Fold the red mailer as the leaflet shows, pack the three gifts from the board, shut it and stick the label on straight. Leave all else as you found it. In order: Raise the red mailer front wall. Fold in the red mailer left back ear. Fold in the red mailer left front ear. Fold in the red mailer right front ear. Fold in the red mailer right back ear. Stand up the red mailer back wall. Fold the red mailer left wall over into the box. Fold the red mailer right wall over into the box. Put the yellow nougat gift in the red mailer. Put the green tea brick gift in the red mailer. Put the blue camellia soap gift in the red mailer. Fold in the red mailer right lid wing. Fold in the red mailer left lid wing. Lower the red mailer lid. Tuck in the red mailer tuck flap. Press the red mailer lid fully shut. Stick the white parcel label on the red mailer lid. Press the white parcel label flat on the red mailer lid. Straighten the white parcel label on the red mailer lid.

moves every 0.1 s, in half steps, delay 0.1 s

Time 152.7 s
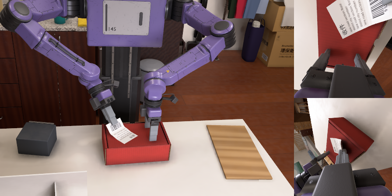C531 R482694522551573454444568547000e391598544 L518700519500600497481503598079e581609560

hold
hold
hold
R503478497499500499500
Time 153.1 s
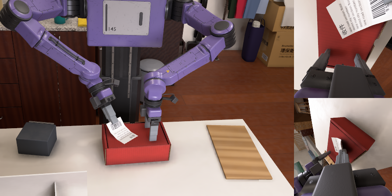C531 R482692522551573454445568547000e391597544 L518700519500600497481503598079e581609560

R507454493497500497500
R510436491493502493500
R513434491491506490500
R517446492489516488500
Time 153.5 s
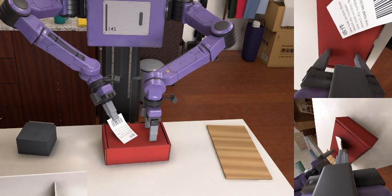C531 R483686521552571453446570546000e390593545 L518700519500600497481503598079e581609560

R522458491486528488500 L501504501500498500496
R526476495488536490500 L507480499500490503500
R527486497489540491500 L512456495501480507495
R528494501493542493500 L515446489504470513500
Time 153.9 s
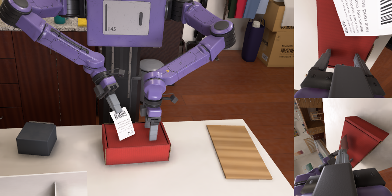C531 R486678519549564441457577547000e392594544 L518700519500600497480503598075e582608561

R531498501495542494500 L512458489505464514495
R531502501496542496500 L510472488508462514500
R531504501494544497500 L509478486508460514495
R530506503496544498500 L509480483506460516500e521502514
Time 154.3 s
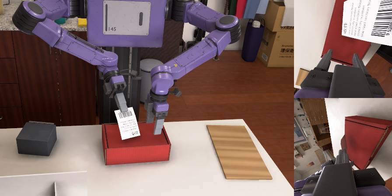C531 R492677519535560428474580553000e406597538 L520692517493600499460498592066e586604563

R531506504496542498500 L508482485506460516495e522504515
R521504505499528499500 L509482486506460516500e522502515
R511502503499514499500 L509480486506460516495e521496514
R500500500 L509480483505460514500e518496513
